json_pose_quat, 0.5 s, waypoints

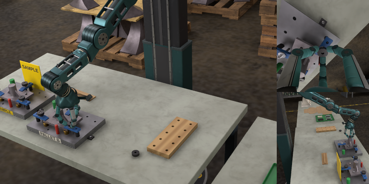R 550 -80 87, 5 -1 -100, 100 6 5, 25, tips 0 -21 153, 18 10 152, -18 11 153. Base. Camera 1514 1020 1080, -68 -51 -52, -56 82 -8
{"arm": {"position": [0.550, -0.080, 0.087], "rotation": [0.022, 0.685, 0.728, 0.012], "gripper": 0.025, "thumb": [0.000, -0.021, 0.153], "index": [0.018, 0.010, 0.152], "middle": [-0.018, 0.011, 0.153]}, "base": [0.000, 0.000, 0.000]}

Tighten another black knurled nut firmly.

{"arm": {"position": [0.549, -0.080, 0.088], "rotation": [0.004, 0.970, 0.242, 0.001], "gripper": 0.011, "thumb": [0.000, -0.008, 0.147], "index": [0.003, 0.001, 0.144], "middle": [-0.002, 0.000, 0.144]}, "base": [0.001, 0.000, 0.000]}
